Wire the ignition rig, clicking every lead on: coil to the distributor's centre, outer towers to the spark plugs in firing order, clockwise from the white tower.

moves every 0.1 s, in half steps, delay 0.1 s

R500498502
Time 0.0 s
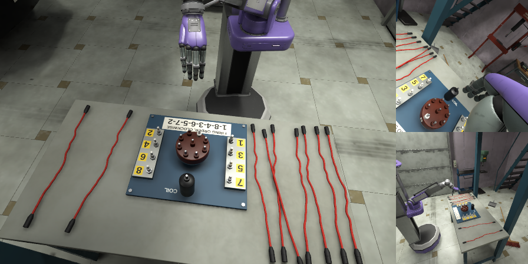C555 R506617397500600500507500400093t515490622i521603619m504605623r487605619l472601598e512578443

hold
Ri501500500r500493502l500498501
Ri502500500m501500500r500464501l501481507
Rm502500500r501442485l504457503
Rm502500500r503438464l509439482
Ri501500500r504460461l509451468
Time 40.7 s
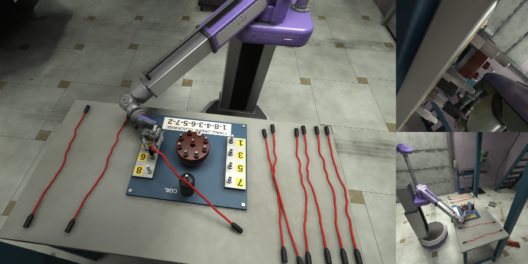C555 R464686361500503400600499500007t510538620i523560622m505559624r492528564l483531556e455672424

R495524497
R499524498
R501524494
R502524492
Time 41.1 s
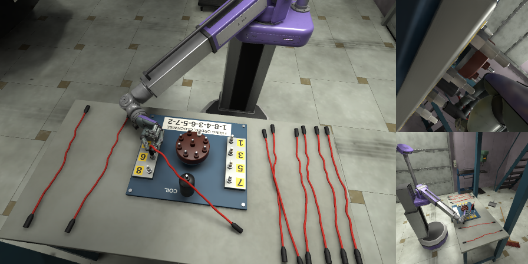C555 R464686361499503400600499499007t509538620i523560622m505559624r492528564l483531556e455672424

R500524492
R496524491
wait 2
R497524495t516549460i495468485m498467477r500501498
R497526497t517551457i495467484m498465476
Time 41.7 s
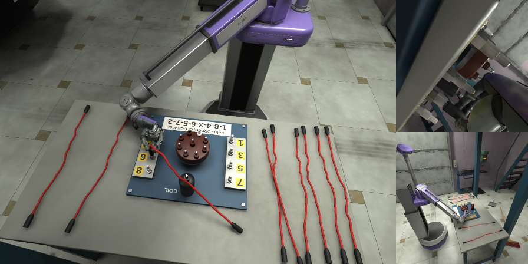C555 R464686361500503400600499500007t509538620i523560622m505559624r492528564l483531556e455672424

R497528497t517551456
R499528498i494466483
R496528499
hold
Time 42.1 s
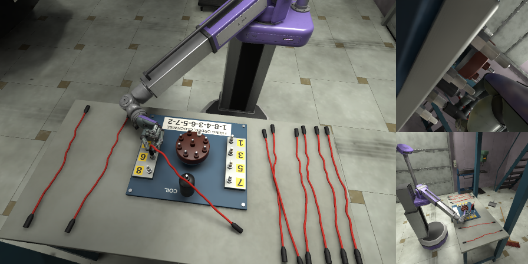C555 R464686361500502400600499500006t508538620i523559622m505559624r492529564l483531556e455672424

R493528496
hold
hold
R495526497
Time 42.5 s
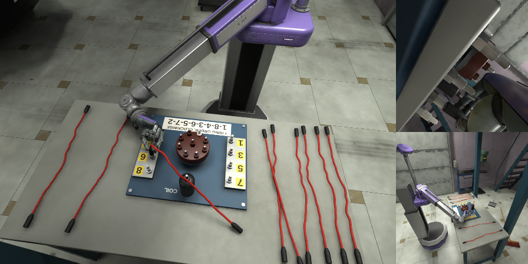C555 R464686361500502400600499500006t508538620i523559622m505559624r492529564l483531556e455672424

hold
hold
R493528496504490501500
R491530496503482503500
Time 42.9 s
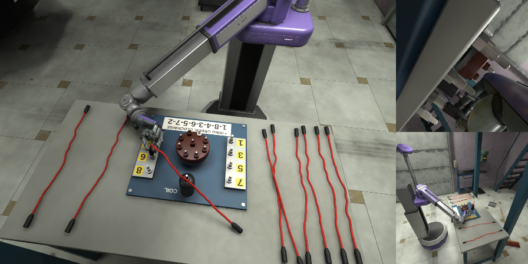C555 R464686361500502400600499500006t508538620i523559622m505559624r492529564l483531556e455672424

R493532496503496503500
R499528496504516501500
R501526496506526501500
R499528496506524501500t518552455m498464475
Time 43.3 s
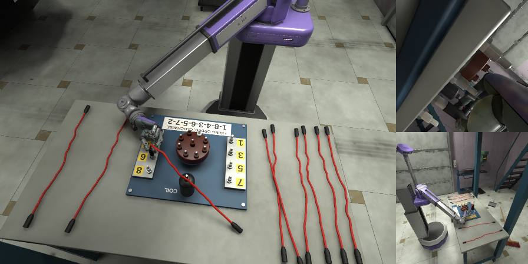C555 R464687361502502400600499502007t508538620i523559622m505559624r492529564l483531556e454673423

R495528497503506503500
R493526496503488503500
R491526496
hold
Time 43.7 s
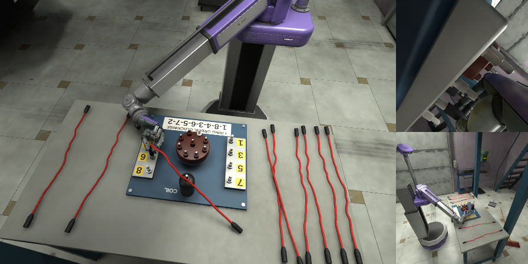C555 R464687361499502400600499499007t507537620i524559622m505559624r492529564l483531556e455673424

hold
R497516495t509533483i497482494m500480490r500500499
R499506496t500501500i500501500m500501500r499500500l501500500
R499498496503498503500t500499500r499500500l499500500
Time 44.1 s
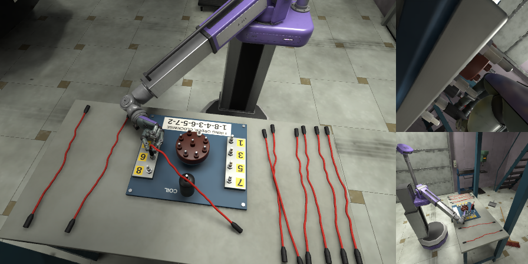C555 R464687362499503400600499499007t507537621i524559622m504559624r492529564l483531556e455673424

R500486498i500501500m501501500r500500499l499500500
R501474511t500500499m500500499r501500500l500500501
R503464530500502500500t500499499i499500500m500501499l501500500
R510456544501506496500t501495500i500504501m500505500r500500501l501500501
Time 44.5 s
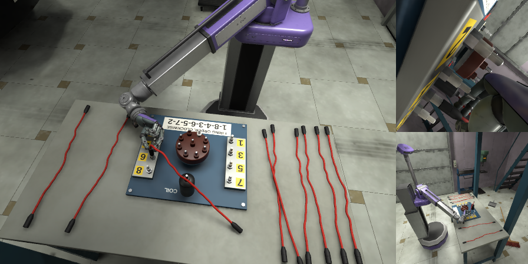C555 R464683364499504400600500499010t507536620i524561623m505561624r493529564l483531556e456667427

R522454545504512493500t504492501i500508500m501506499r499501505l500499505
R544460521508522485500t506491501i500510500m501508499r499501505l499501507
R562470493512532478500t506494501i500506500m501505499l499501511
R570476476513536474500t504498501i500502500r499501508
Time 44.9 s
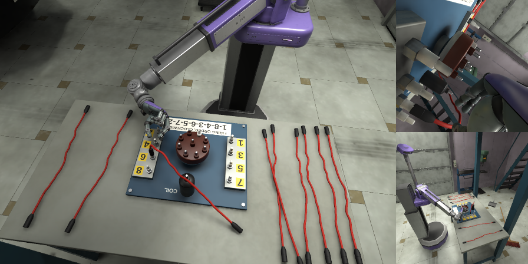C555 R470675369488509401599492487026t512527621i524570624m506568623r492529569l482530561e465661434

R570478474513536474500i500499499r499501507l500501505
R569480472513536472500i500498500m500499500r499501506
R569480470511538472500r500501503l501501502
R570482466512538470500t501500500i500499500l500501502
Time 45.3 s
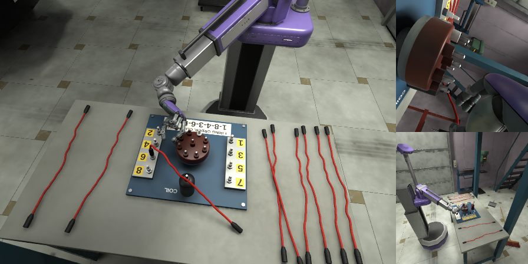C555 R484671363466524409589476460028t514526622i524570623m506569623r491531577l482532567e490654435

R569484462512538468500l500501503
R566488459510536467500
R565490454509536465500
R562494449509536465500
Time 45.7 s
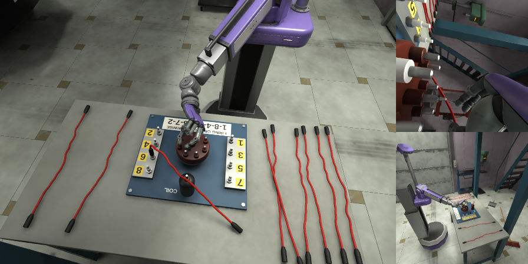C555 R498669356450541424567462436027t515526622i523569623m506568623r491531578l482532570e514647431

R559500447509536465500
R555508444509534465500
R554514441511532466500
R550520440511530466500
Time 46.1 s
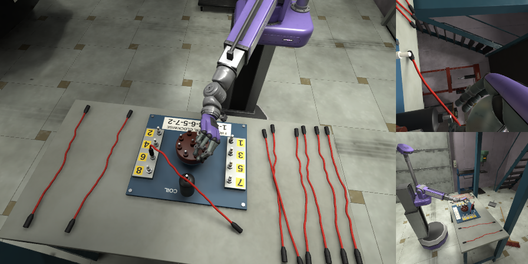C555 R511671343446562443533454418027t515526622i523569623m506568623r491531578l482532570e536642416

R546524439510530467500
R544524439510530469500
R543524434510532469500
R543524426510536469500
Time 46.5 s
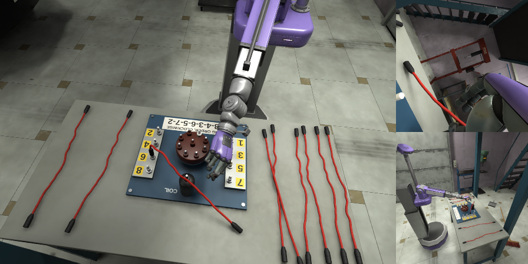C555 R521677331452578461502456410027t515526622i523569623m506568623r491531578l482532570e548641399

R545530418513538466500
R548536415515538465500
R547538417515536465500
R543534426514532468500
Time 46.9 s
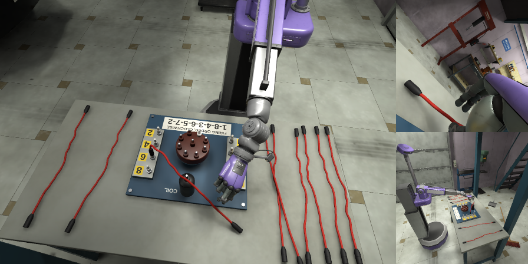C555 R532685314466592482467470411027t515526622i523569623m506568623r491531578l482532570e558640373

R534528438513528474500
R526520453509522482500
R518514467505516487500
R510506484504510493500
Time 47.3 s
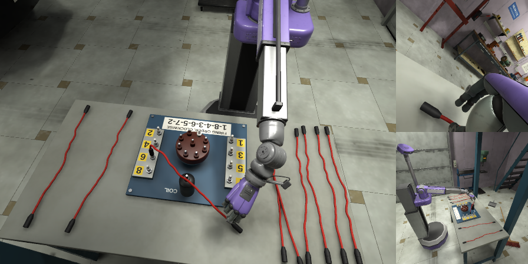C555 R538691303478597494448483416027t515526622i523569623m506568623r491531578l482532570e563641356

R503500497
hold
hold
hold
hold
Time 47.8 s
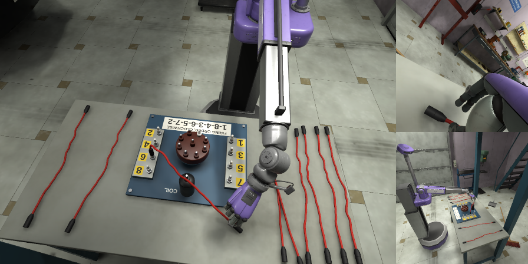C555 R539691302479598495447484417027t515526622i523569623m506568623r491531578l482532570e564640355

R497498503
R495498503
hold
hold
hold
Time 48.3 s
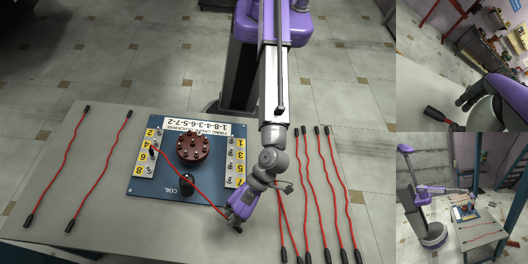C555 R538691302479598495447484417027t515526622i523569623m506568623r491531578l482532570e563641355

R505516495500498500500
R509536488500496502500
R507544487
R502540492
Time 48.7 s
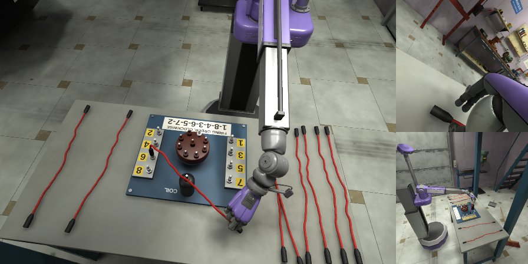C555 R540696301478597495448483416027t515526622i523569623m506568623r491531578l482532570e564644353

R497530497
R496518499
R498508501
hold
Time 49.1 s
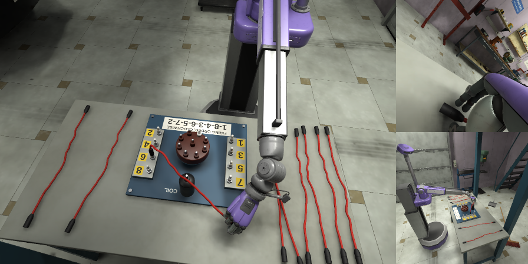C555 R539703299478597494448483416027t515526622i523569623m506568623r491531578l482532570e564651352

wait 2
Rt500503500i500495500m500496500
Rt500505500i500494500m500495500
Ri500493499m500495500
Rt500505500i500494499m500495500
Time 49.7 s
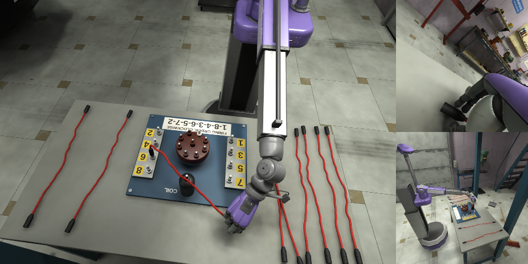C555 R539703300478597494448483416020t515530622i524564623m506564623r491531578l482532570e564651352

Rt500504500i500495499m500495500
Rt500504500i500498500m500495500
Rt500499500i500503501m500495500
Rm500494500
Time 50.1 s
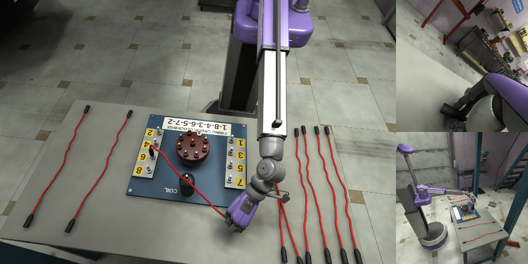C555 R539703300478597494448483416013t515532623i524561623m506559623r491531578l482532570e564651352

Rt501508497i499498499m500497498r500500499
Rt502520493i499491498m500494496r500499496l501499497
Rt503530487i498486496m499490493
Rt503528487i498486496m499486493r500499496l502499496
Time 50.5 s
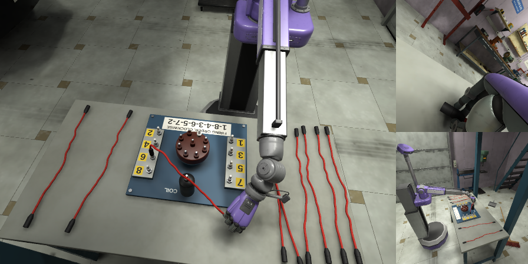C555 R539703300478597494448483416011t516534622i523561622m506558623r491531577l482532570e564651352

Ri498485496r500499496l502500496
Rr500499496l502500496
Rt503527487m500485493r500499496l501499496
Rt504528487i497485496r500499496l501499496
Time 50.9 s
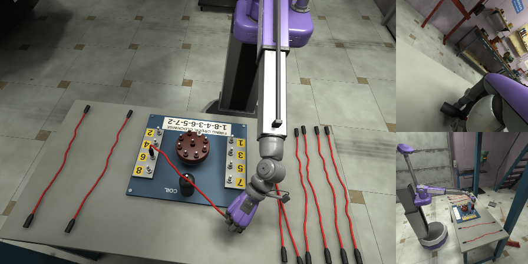C555 R539703300478597494448483416009t515535622i524560622m506557623r492530573l483531564e564651352

hold
Rt504530486i497485495m497484492r500499496l500500497
hold
Rr500499496l500500498
